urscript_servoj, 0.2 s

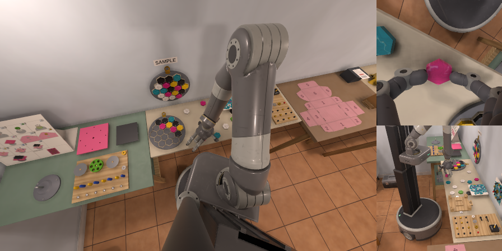R joints -26 39 6 139 -39 4 -80, 330 177 25, -3 1 -100, -84 54 3, 36, tips 0 -31 158, 30 113 166, 0 28 160, -30 117 163. Torso joints 830. Base. Head 19 64. Camera -1 177 877, 41 14 -90, 32 -95 0
servoj([-0.4558, 0.6783, 0.1027, 2.4308, -0.6832, 0.0739, -1.3906])
rq_move(195)
set_thumb([0.000, -0.031, 0.158])
set_index([0.030, 0.113, 0.166])
set_middle([0.000, 0.028, 0.160])
set_ring([-0.030, 0.117, 0.163])
set_torso([0.830])
set_base([0.000, 0.000, 0.0000])
set_head([0.3268, 1.1214])

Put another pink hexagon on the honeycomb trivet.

servoj([-0.4570, 0.6362, 0.1649, 2.4300, -0.6328, 0.1347, -1.3444])
rq_move(220)
set_thumb([0.000, -0.030, 0.157])
set_index([0.030, 0.110, 0.167])
set_middle([0.000, 0.025, 0.159])
set_ring([-0.030, 0.111, 0.167])
set_head([0.3251, 1.1203])
